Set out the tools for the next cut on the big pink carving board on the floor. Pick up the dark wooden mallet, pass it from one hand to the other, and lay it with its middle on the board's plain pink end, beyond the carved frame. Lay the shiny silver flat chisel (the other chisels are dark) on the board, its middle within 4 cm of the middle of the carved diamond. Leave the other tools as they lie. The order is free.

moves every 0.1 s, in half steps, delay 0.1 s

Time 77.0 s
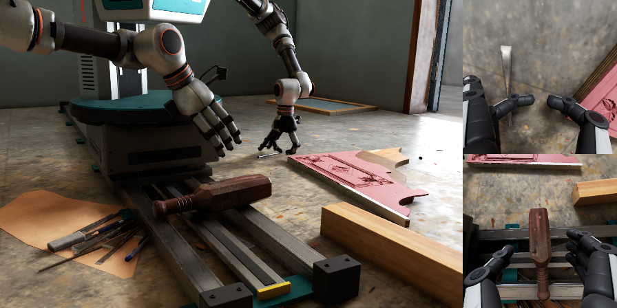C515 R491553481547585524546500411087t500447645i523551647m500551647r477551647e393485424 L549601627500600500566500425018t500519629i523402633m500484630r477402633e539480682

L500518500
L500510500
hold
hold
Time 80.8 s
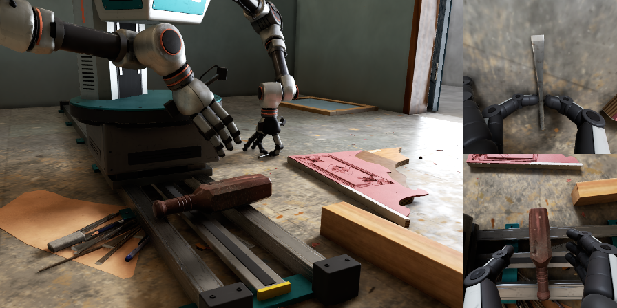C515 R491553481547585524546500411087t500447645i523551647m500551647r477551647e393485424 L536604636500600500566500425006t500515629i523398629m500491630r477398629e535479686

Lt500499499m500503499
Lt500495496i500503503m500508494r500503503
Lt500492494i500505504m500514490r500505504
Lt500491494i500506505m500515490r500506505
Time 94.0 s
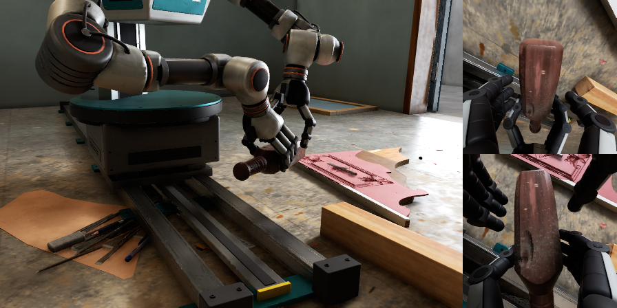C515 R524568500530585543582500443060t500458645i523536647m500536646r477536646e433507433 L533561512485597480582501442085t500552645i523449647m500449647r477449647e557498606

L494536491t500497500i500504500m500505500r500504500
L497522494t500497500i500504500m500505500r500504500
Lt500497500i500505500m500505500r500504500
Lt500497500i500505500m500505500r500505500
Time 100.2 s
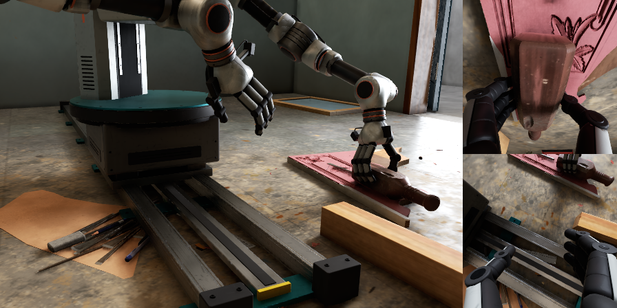C515 R505540472530585543582500443081t500449645i523548647m500548647r477548647e410473413 L600589526509596473595500532060t500537645i523459646m500459646r477459647e554501607

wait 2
L498502502t500487498i500507500m500507500r500507500
Lt500499500i500500501m500500501r500500501
Lt500501500i500499500m500499500r500499500
L500502500t500501500i500499500m500499500r500499500
Lt500501500i500498500m500498500r500498500
L500496500t500502500i500497500m500497500r500497500
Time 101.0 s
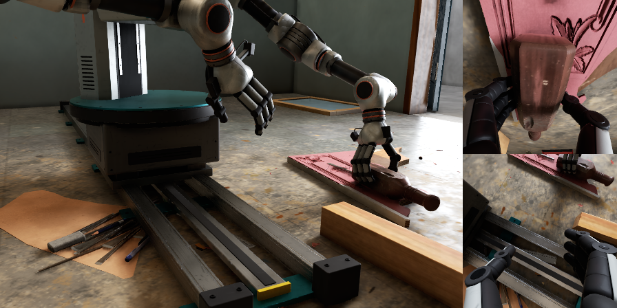C515 R505540472530585543582500442081t500449645i523548647m500548647r477548647e410473413 L600589526509596473595500532065t500539645i523457647m500457647r477457647e554501607

L497476507t500512500i500492500m500492500r500492500
L494454513t500513500i500493500m500493500
L494440520t500509500i500497500m500497500r500497500
L491432528
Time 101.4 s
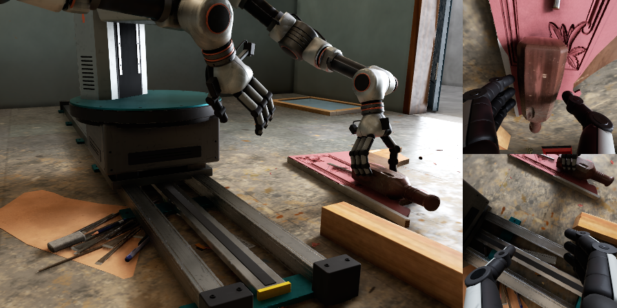C515 R505540472530585543582500442081t500449645i523548647m500548647r477548647e410473413 L599582528510596473595500532081t500549645i523450647m500450647r477450647e556500612

L488424535i500501500
L487420539
L489430537
L491446528
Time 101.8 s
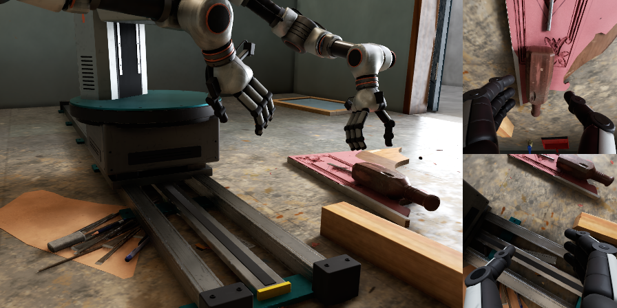C515 R505540472530585543582500442081t500449645i523548647m500548647r477548647e410473413 L597567535510596473595499532082t500550645i523451647m500450647r477450647e559495626

L495470515
L499488504
hold
hold
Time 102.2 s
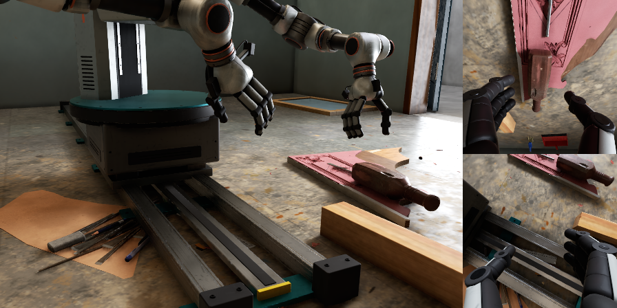C515 R505540472530585543582500442081t500449645i523548647m500548647r477548647e410473413 L596560539509596473595500532082t500551645i523451647m500450647r477450647e561492632

hold
hold
hold
hold
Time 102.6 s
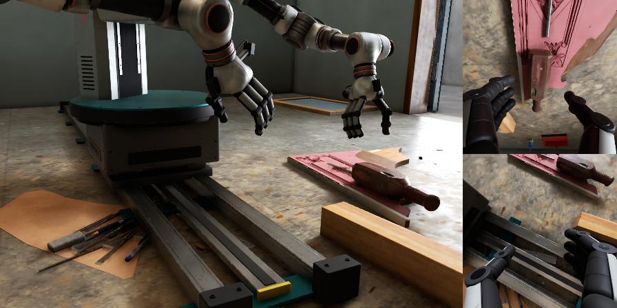C515 R505540472530585543582500442081t500449645i523548647m500548647r477548647e410473413 L596560539509596473595500532082t500551645i523451647m500450647r477450647e561492632

hold
hold
hold
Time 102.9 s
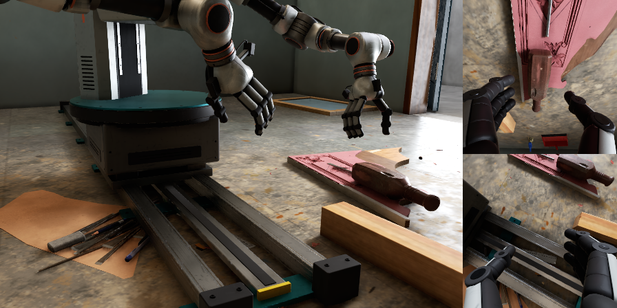C515 R505540472530585543582500442081t500449645i523548647m500548647r477548647e410473413 L596560539509596473595500532082t500551645i523451647m500450647r477450647e561492632

hold
hold
hold
hold
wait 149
done
